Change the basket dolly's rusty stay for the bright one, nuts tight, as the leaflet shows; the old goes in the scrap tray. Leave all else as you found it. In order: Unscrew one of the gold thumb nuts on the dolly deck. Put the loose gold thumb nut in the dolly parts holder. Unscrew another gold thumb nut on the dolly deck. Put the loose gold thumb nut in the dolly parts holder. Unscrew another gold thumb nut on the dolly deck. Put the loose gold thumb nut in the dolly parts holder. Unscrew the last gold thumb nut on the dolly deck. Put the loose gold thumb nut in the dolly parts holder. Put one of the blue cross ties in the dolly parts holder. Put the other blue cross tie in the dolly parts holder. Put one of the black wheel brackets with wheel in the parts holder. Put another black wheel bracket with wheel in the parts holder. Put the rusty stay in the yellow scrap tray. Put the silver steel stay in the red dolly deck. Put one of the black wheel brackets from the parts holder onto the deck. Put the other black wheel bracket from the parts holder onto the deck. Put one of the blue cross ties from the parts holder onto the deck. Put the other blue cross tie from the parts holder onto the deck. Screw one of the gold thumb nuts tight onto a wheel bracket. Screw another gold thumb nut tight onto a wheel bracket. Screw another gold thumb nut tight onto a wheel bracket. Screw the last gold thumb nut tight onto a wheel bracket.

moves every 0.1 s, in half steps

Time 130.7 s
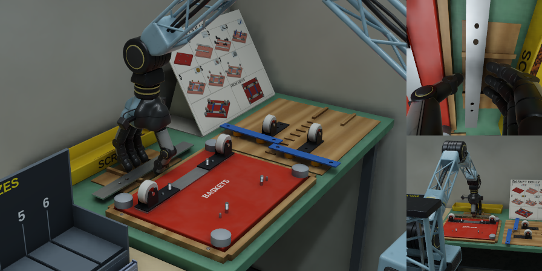C523 R465664585496600503417495556043t500466676i530532678m500532678r470533678e544528526

R497504503t500504500i500496500m500496500r500495500
R498504501
Rt500504500i500496500m500496500r500495500
Rt500499500i500496500m500496500r500495500
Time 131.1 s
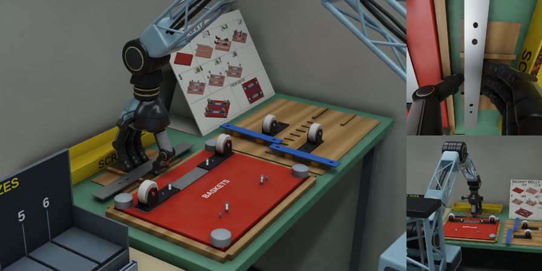C523 R465665585496600503417495556037t500468676i530529678m500529678r470528678e544529527

Ri500496500m500496500
Ri500496500m500496500r500495500
Ri500496500m500496500r500495500
Ri500496500m500496500
Ri500501500m500496500r500501500
R502500499t500505499i500499500m500499500r500498499
R502494499t500513496i500495498m500496498r500494498
